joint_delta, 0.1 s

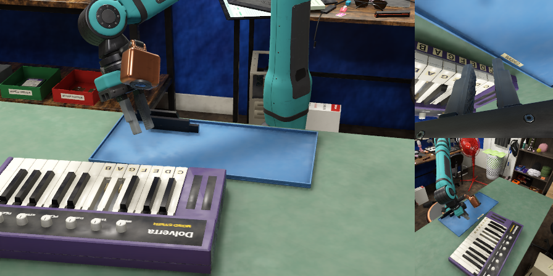R joints 30 -5 111 31 78 -103, 575 -171 84, 23 45 -86, -90 44 -1, 21. Camera 1556 345 660, -82 -31 -48, -35 94 -1

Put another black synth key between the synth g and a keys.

R541493509440609294500
